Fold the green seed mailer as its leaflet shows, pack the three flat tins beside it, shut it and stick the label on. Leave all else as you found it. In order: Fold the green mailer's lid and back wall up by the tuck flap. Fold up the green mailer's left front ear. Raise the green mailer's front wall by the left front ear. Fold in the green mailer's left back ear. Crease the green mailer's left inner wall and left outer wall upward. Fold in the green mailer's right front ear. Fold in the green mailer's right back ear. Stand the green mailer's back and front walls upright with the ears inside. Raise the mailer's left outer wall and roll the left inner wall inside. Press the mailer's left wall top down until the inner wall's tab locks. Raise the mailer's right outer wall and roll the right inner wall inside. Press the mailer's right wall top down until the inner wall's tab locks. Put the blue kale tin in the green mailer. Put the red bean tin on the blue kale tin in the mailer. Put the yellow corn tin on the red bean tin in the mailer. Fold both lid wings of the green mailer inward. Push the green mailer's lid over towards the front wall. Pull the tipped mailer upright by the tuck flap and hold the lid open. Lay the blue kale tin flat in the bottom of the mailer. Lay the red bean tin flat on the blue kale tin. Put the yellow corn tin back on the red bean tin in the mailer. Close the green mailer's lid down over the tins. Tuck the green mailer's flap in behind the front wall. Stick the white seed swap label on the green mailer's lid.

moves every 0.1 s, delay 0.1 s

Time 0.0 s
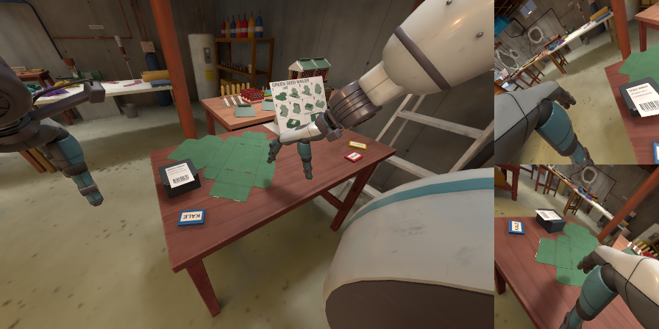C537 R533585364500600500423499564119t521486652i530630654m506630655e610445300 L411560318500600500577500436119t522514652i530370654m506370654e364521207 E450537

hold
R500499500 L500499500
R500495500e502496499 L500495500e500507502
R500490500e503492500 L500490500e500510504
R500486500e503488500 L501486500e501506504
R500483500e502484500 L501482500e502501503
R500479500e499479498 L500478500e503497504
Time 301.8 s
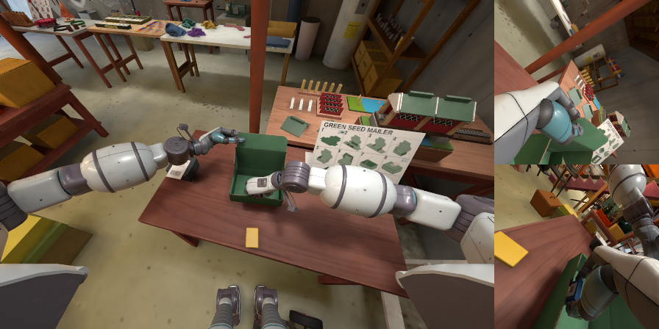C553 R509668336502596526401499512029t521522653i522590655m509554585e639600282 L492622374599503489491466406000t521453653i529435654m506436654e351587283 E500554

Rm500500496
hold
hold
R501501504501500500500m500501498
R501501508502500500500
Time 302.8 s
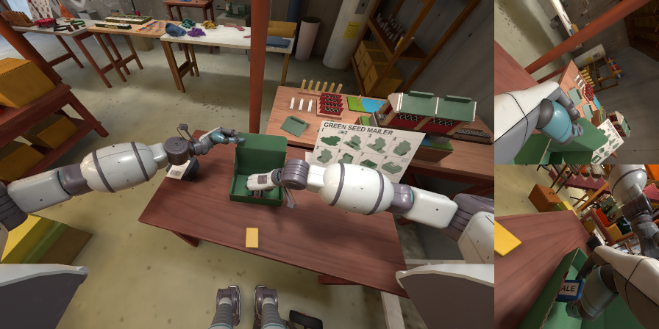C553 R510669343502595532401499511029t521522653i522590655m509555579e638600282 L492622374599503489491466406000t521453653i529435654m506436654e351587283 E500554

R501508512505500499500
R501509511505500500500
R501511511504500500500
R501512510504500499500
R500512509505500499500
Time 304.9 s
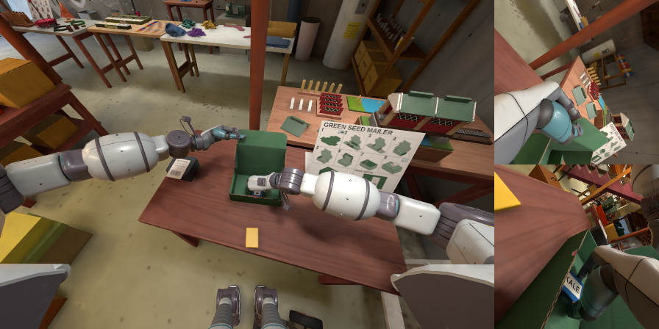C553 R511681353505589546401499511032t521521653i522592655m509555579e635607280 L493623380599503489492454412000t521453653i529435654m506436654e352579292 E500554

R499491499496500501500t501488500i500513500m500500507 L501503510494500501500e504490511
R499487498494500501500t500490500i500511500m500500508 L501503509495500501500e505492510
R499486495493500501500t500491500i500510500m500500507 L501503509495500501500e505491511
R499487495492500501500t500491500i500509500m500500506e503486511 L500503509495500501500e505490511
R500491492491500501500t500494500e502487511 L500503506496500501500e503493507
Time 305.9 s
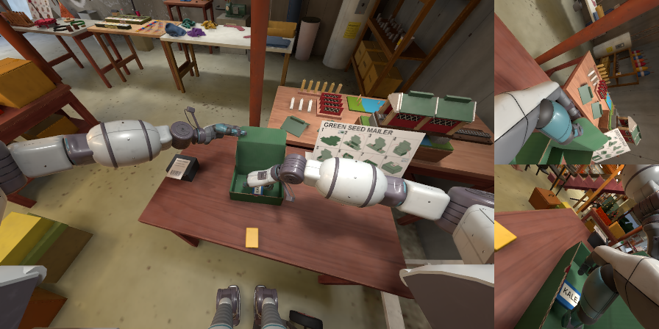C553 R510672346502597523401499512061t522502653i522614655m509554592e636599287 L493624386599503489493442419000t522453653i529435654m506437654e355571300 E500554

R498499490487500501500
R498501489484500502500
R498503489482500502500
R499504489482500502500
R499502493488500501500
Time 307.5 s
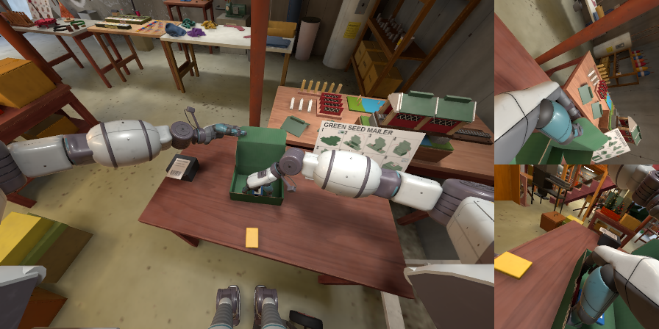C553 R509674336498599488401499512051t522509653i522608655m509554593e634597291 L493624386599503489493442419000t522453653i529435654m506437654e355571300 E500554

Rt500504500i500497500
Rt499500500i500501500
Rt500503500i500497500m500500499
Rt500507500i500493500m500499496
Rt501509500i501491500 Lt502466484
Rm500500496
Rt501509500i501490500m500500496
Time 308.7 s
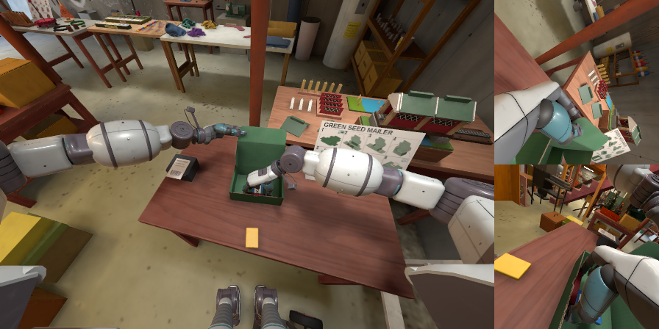C553 R509671336498599488401499512047t522512654i522605655m509554584e634596292 L493624386599503489493442419000t521453653i529435654m506437654e355571300 E500554

R501497512
R502499513
R502501513m500502498
R502501508
hold
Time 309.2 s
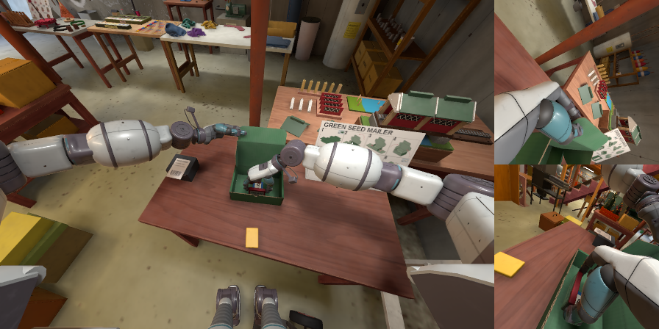C553 R510669342498599488401499512047t522512654i522605655m509554580e633595294 L493624386599503489493442419000t521453653i529435654m506437654e355571300 E500554

hold
hold
R501503501502500500500
R502505502503500500500t499510500
R502504504504500500500
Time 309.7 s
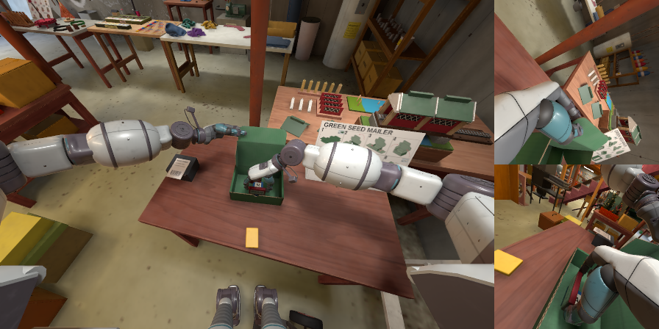C553 R510670343498599490401499512048t522512654i522605655m509556579e633596294 L493624386599503489493442419000t521453653i529435654m506437654e355571300 E500554

R502502506506500499500e502496500
R502502508507500499500
R501503510509500499500
R501506509510500499500
R500507508510500499500
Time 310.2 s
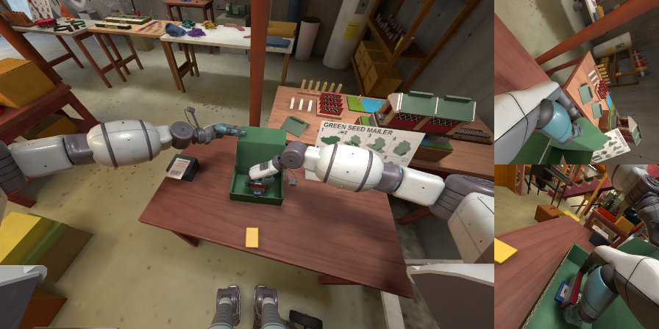C553 R511672348499600502401499512048t521512654i522606655m509556579e634595293 L493625386599503489493442419000t521453653i529435654m506437654e355571300 E500554

R501508507511500499500
R501511507511500499500
R501512505510500499500t502509499
R500511503510500499500
R500509502508500499500
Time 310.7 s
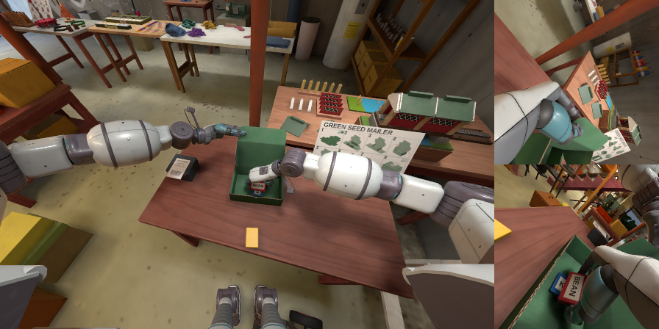C553 R512676352501598521401499512046t521514653i522605655m509556579e635598290 L493624386599503489493442419000t521453653i529435654m506437654e355571300 E500554

R500508501506500499500t500509499i500491499
Rt500509500i500490499
hold
R500500501
hold
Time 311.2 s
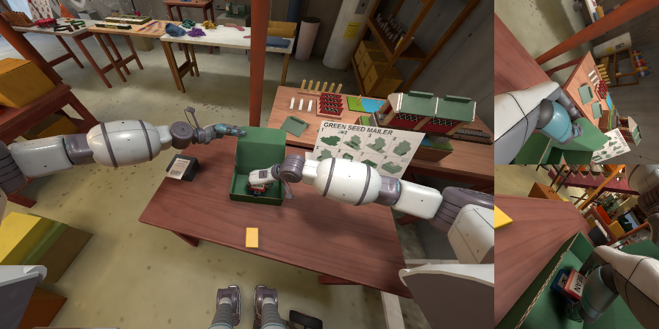C553 R512679352502596527401499512039t522518653i521601655m509556579e635600287 L493624386599503489493442419000t521453653i529435654m506437654e355571300 E500554

hold
hold
Rt500504500i500495500
Rt500500499i500499500
Rt500499500i500501500
hold
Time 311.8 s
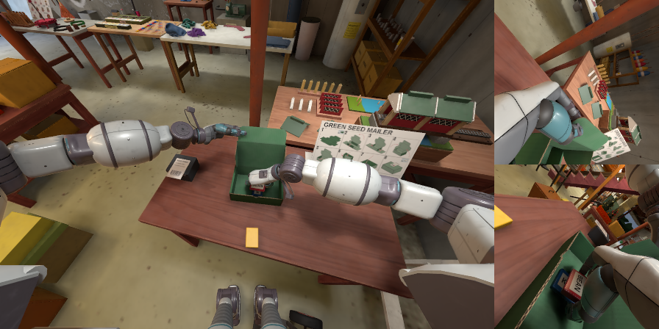C553 R512679353502596527401499512041t522518653i521602655m509556579e635600287 L493624386599503489493442419000t521453653i529435654m506437654e355571300 E500554

Rt500499500i500501500
Rt500499500i500501500
Rt500495500i500505500m500500501
Rt500490500i501509500m500499506
Rt500489500i501509500m500498509
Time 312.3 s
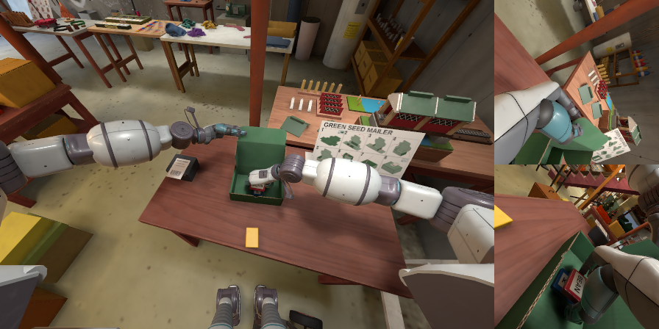C553 R512679353502596527401499512047t522514653i521606655m509556579e635600287 L493624386599503489493442419000t521453653i529435654m506437654e355571300 E500554

Rt500493500i501505500m500498509
Ri500501500m500500507
Ri500498500m500501505
hold
Rm500500502
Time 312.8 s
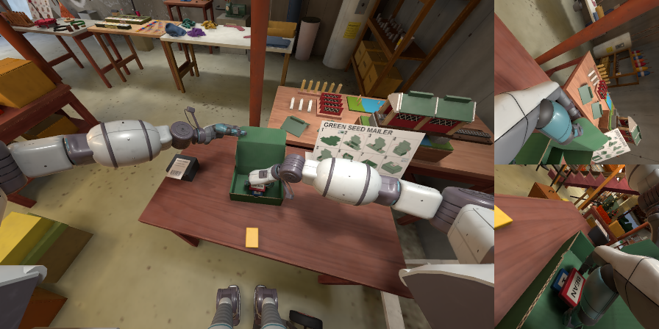C553 R512679353502596527401499512058t522505653i522612655m509554591e635600287 L493624386599503489493442419000t521453653i529435654m506437654e355571300 E500554

hold
Lm500511494
R499497500
R499490499 Lm501510495
R499479496498500500500 Lm502508496
R499470492497500500500
R497466484494500501500 Lt502466485i499524488m501510495
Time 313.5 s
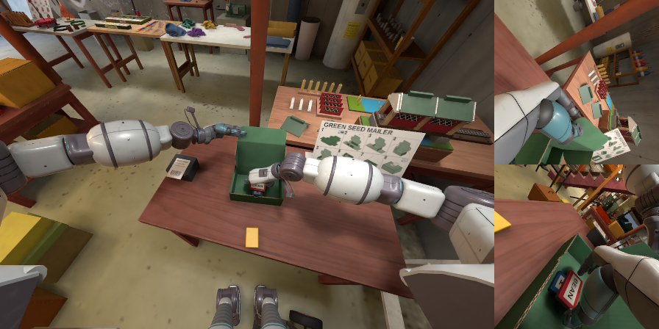C553 R511672351502597526401499512057t522505653i522611655m509554593e636598288 L493624386599503489493442419000t521453653i529435654m506437654e355571300 E500554

R495466472490500501500
R494470462488500501500e508486502
R493477456489500501500 Li498522489
R493489452492500501500
R492501448497500501500
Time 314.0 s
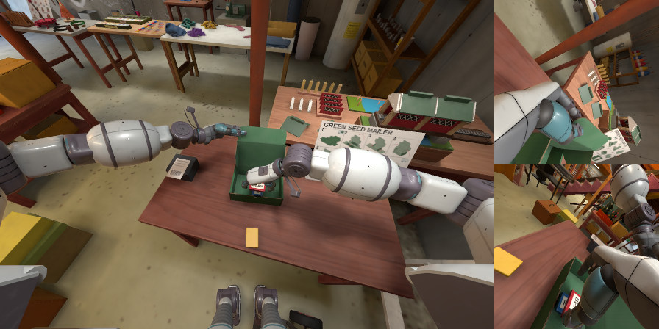C553 R509658335501599512401499512057t522505653i522611655m509554593e640592288 L493624386599503489493442419000t522453653i531436654m506437654e355571300 E500554

R493509448501500500500
R494514450503499500500
R494517454504498500500
R495518459506498499500
R495518462508497499500
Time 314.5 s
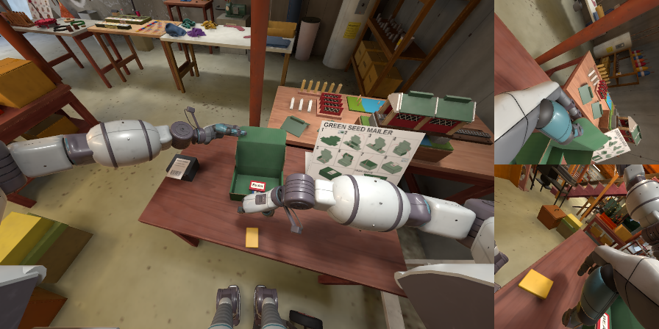C553 R505663309500599513401499511057t522505653i522611655m509554593e642600277 L493624386599503489493442419000t522453653i531436654m506437654e355571300 E500554

R496519462509497499500
R496519462509497500500e500517473
R496519462509497500500
R498516471507497499500
R499508486
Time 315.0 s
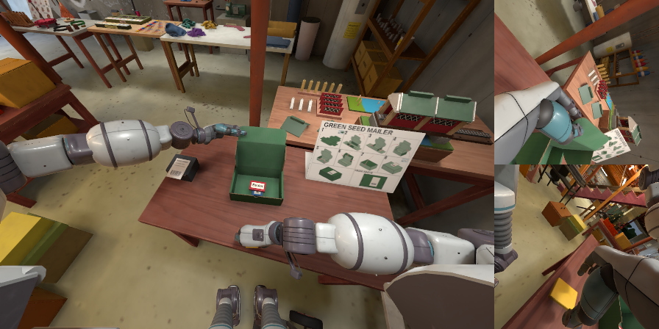C553 R503672289500596529400499506057t522505653i522611655m509554593e641610263 L493624386599503489493442419000t522453653i531436654m506437654e355571300 E500554

hold
hold
hold
R500500500
R500501499t500503500i500498500
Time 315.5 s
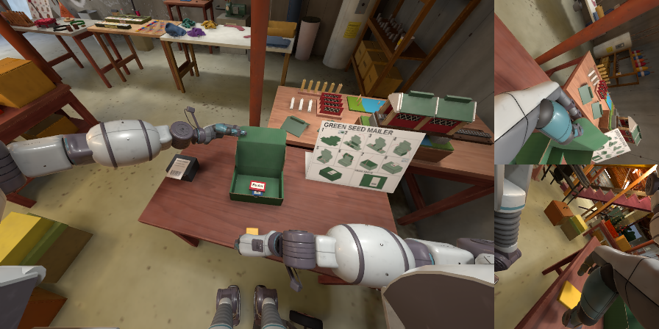C553 R503674286501595531400499504057t522505653i522611655m509554593e641611260 L493624386599503489493442419000t522453653i531436654m506437654e355571300 E500554

R499505499501500500500t500506500i500495500
R499511499503500500500t500506500i500495500
R499513499503500500500t500506500i500495500
R499513499503500500500t499505500i499495500
R499512499503500500500t499505500i499495500
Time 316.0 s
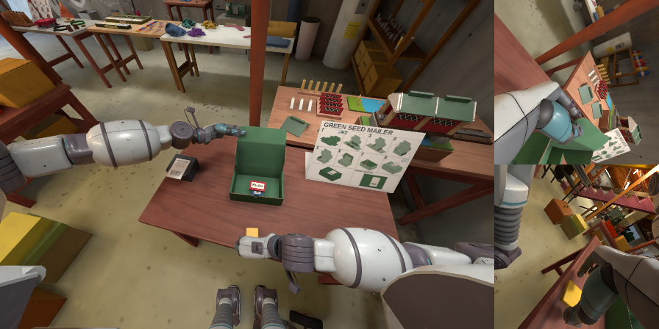C553 R503678285501594534400499504049t522511653i522606655m509554593e641613258 L493624386599503489493442419000t522453653i531436654m506437654e355571300 E500554

R500510499503500500500t500504500i500495500
R500506499t500504500i500495500
Rt500504500i500495500
Rt501504500i500495500
Rt501505500i500495500
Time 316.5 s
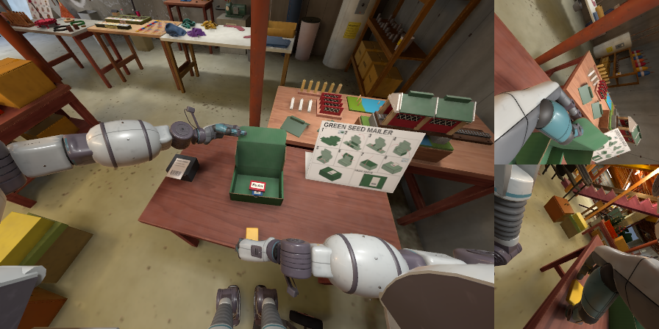C553 R502682285501593537400499504040t520516653i521598655m509554593e640615255 L493624386599503489493442419000t522453653i531436654m506437654e355571300 E500554

Ri501495500
Rt501504500i500495500
Rt501504500i500495500
Rt502504500i501495500
Rt502504500i501494500
